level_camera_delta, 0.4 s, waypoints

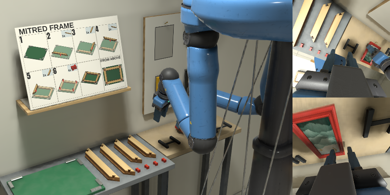R 191 897 1714, -20 93 30, -82 0 -57, 36. L 70 757 1521, -13 94 31, 61 -17 77, 36. Camera 946, 1 40 92, 100 -1 0

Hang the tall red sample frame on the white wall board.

R499514502501500499500 L500500500
